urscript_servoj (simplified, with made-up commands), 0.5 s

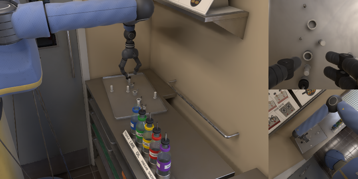R joints 93 2 -112 88 -69 4 -3, 721 162 134, -1 -1 -100, -100 2 1, 42, tips 0 -33 176, 15 32 178, -15 31 178. Torso joints 899. Base. Camera 197 -1327 919, 30 81 -50, 94 -35 0
servoj([1.6269, 0.0391, -1.9597, 1.5338, -1.1994, 0.0702, -0.0585])
rq_move(185)
set_thumb([0.000, -0.033, 0.176])
set_index([0.015, 0.032, 0.178])
set_middle([-0.015, 0.031, 0.178])
set_torso([0.899])
set_base([0.000, 0.000, 0.0000])

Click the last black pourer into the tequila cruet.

servoj([1.5684, -0.1596, -1.9784, 1.2540, -1.1836, 0.1072, -0.1258])
set_index([0.015, 0.032, 0.177])
set_middle([-0.015, 0.032, 0.178])
set_torso([0.903])
set_base([0.000, 0.000, -0.0001])
